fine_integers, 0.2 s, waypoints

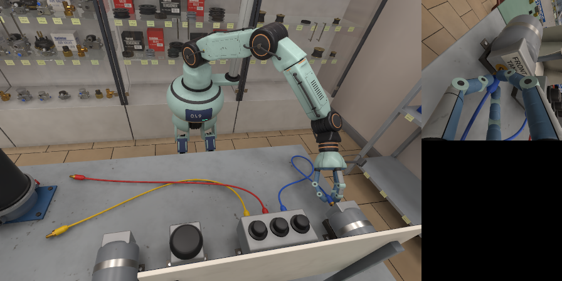R 674 357 914, 79 -12 -60, 16 -91 39, 14, tips 0 -5 144, 15 8 147, -15 18 149. Base. Camera 953 -137 1480, -71 17 -68, 17 98 7
67393,35732,91444,25333,4663,12209,1446,0,-504,14377,1515,850,14701,-1509,1773,14851,0,0,0

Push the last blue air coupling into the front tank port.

68241,35778,91546,25309,4642,12212,0,0,596,13721,1507,840,14704,137,-363,13653,9,0,0
